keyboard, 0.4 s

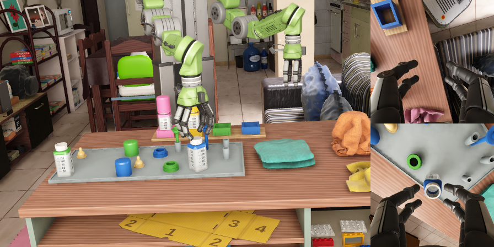R -6 459 1367, 0 100 0, 80 0 60, 47, tips 18 -32 146, 18 32 146, -18 32 147, -18 -32 147. L 388 419 1780, -1 100 3, 36 -2 93, 57, tips 18 36 146, 18 -37 146, -18 -37 147, -18 37 147. Base. Camera 594, -2 30 95, 100 8 0

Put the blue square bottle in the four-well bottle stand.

R> d1 f12 w1 x8 thumb 0 5 0 index 0 -4 0 middle 0 -5 1 ring 0 6 1 L> a1 f1 w1
